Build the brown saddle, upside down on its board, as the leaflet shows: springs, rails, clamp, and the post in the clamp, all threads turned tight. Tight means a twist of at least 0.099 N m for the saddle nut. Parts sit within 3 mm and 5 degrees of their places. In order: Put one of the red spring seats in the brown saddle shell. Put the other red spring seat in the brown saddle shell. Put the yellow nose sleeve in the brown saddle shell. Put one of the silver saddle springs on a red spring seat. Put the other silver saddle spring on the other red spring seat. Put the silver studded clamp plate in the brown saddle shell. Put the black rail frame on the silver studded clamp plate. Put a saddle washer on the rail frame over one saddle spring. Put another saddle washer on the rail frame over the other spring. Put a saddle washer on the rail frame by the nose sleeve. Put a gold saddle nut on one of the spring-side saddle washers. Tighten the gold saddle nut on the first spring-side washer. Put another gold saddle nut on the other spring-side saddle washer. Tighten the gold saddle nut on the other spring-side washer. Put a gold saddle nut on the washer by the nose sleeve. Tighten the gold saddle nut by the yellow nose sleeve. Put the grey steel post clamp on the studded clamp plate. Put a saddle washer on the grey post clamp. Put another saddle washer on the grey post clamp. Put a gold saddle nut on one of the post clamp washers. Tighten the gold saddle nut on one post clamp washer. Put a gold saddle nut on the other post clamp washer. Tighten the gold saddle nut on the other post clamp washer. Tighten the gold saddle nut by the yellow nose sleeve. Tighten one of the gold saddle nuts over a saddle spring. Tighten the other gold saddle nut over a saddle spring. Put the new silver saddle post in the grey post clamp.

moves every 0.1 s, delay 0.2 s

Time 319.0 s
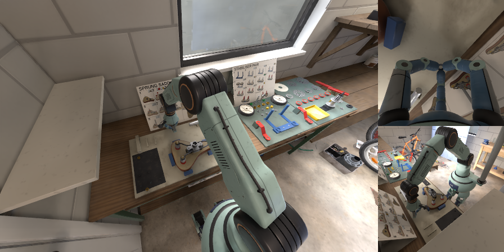C550 R472663380499600501458499591010t500487632i511506633m489506632e507548321 E478551

R525478460499487499500
R525478459499487500500
R525479460499488500500
R524479461499488499500
R523479462499488499500
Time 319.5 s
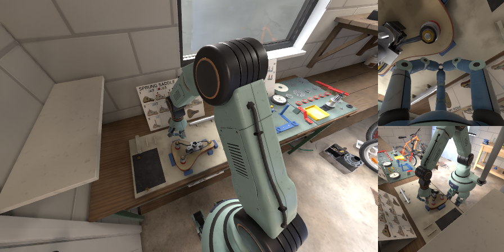C550 R485651358499600501438499578010t500487632i511506633m489506632e517527305 E478551

R520486467499489499500
R515495476499492500500
R509506486499495500500
R504513493
R501510498
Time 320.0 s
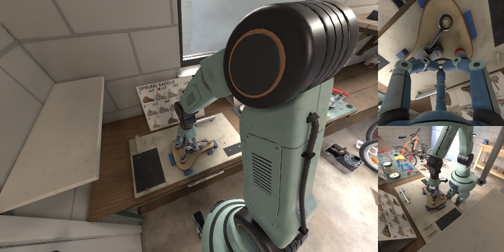C550 R496643341500600501424499565010t500487632i511506633m489506632e526516291 E478551

hold
hold
hold
R500501500
R500504500
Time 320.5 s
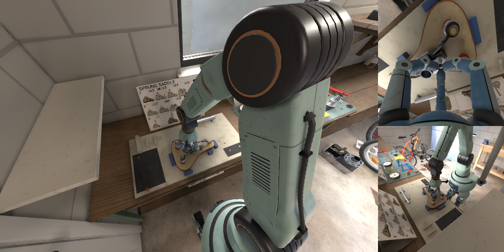C550 R497647338500600500422500563010t500487632i511506633m489506632e525516292 E478551

R500505500
R500505500
R500506500
R500506500
R500506500
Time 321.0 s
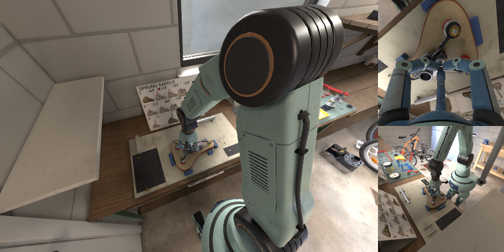C550 R498649338500600500422500563010t500487632i511506633m489506632e525517293 E478551

R500506500
R500500500i496498497m502499499
hold
hold
hold
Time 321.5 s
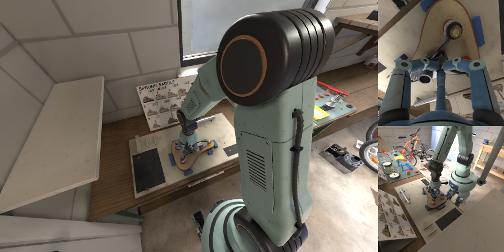C550 R498650338500600500422500563010t500487632i511506633m489506632e524518294 E478551

hold
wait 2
R500497500
R501494501501500500500
hold
R500499500
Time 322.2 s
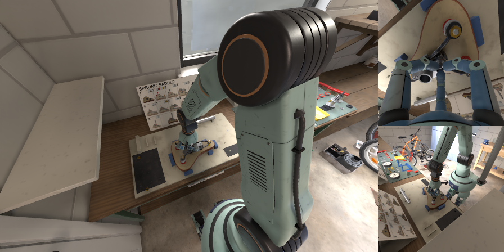C550 R498650338499600500422499563010t500487632i511506632m489506632e524518294 E478551

hold
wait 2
R500502500
R500505500
R500506500
R500506500
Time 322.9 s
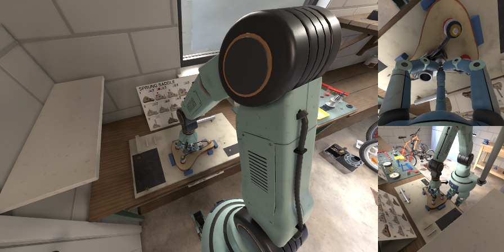C550 R498650338500600501422499563010t500487632i511506632m489506632e524517294 E478551

R500505500
R500506501
R500506500
R500506500
hold
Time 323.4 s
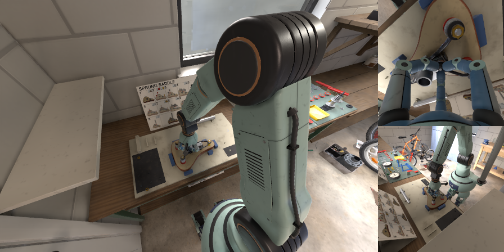C550 R498653338500600501422499563010t500487632i511506632m489506632e523519296 E478551

R500500500
hold
hold
hold
hold
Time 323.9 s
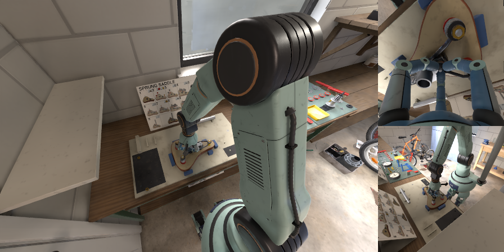C550 R498653338500600501422499563010t500487632i511506632m489506632e523519296 E478551

hold
Rt500502499i497498498m502499500
Rt500501500i499499499m501500500
Rt500499500i501501500m499501500
Rt500497500i503502500m497502500
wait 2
Rt500498500
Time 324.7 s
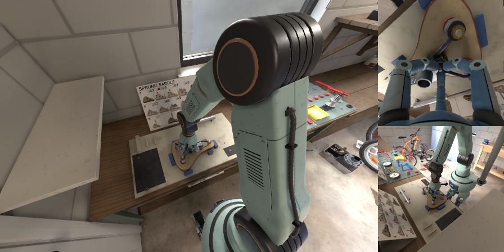C550 R498653338500600501422499563012t500486632i512507632m488507632e523519296 E478551

hold
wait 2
R500491501m499500500
R502481502
R508472505
R515470511t500498500i502501500m498501500
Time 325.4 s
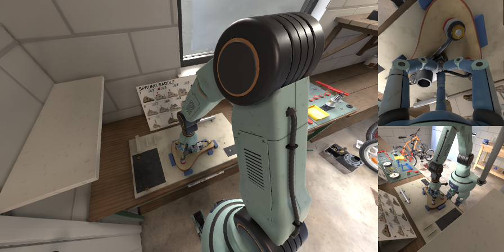C550 R498653338500600501422499563017t500483632i514508632m486508632e523519295 E478551

R526482519t500498501
R536497524499500499500
R540509527i501501501
R540516528
R541519527
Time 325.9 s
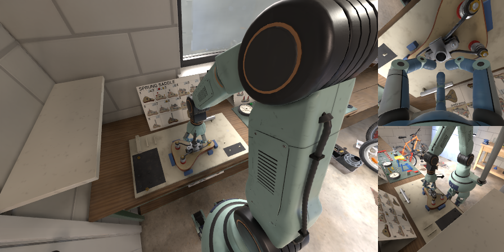C550 R509642346499600500422499563021t500481633i515509632m484509632e531515292 E478551

R542519528i501500500
R541519528
R541519528
R541519527
R542519528
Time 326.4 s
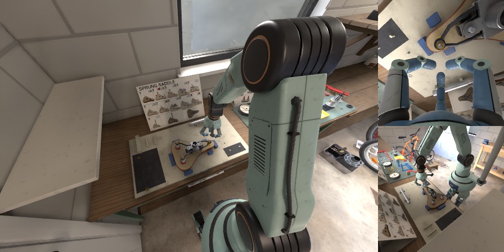C550 R529650359500600500422500563022t500481633i516509633m484509632e537522306 E478551

R542520528
R541519527
R539518526
R534517523
R523517515
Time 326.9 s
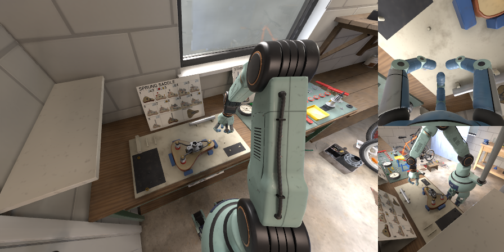C550 R554661376500600499422500563022t500481633i517509633m484509632e547534320 E478551

R511515508
R503509503
R501503501500500500500
hold
R500500499
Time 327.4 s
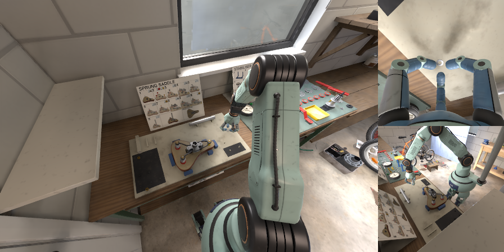C550 R565669383500600500422500563022t500481633i517509633m484509632e553542327 E478551

hold
R500502500
R500505500
R500506500
R500506500
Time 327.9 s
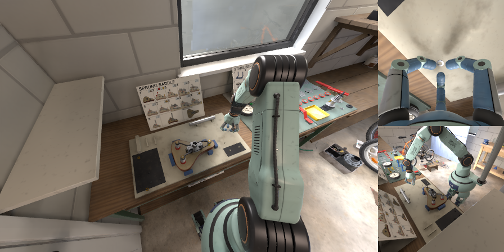C550 R565669383500600500422500563022t500481633i517509633m484509632e553542327 E478551

R500505500
R500505500
R500506500
R500500500
Rm500500501
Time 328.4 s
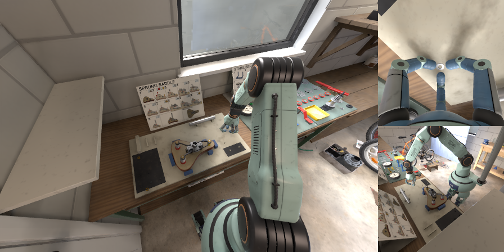C550 R565672383500600500422500563022t500481633i517509633m484509632e553544328 E478551

hold
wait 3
Rt500501500i499500500m501500500
Rt500505500i495498500m505498500
hold
Rt500505500i496497500m504497500
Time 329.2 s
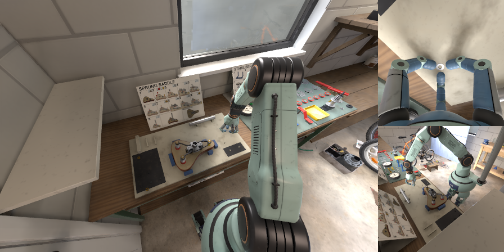C550 R565672383500600500422500563022t500481633i517509633m484509633e553544328 E478551

Rt500504500i496497500m504497500
Rt500504500i496497500m504497500
Rt500504500i495498500m504498500
Rt500501498i497499498m503499498
Rt500502497i496498496m504498496
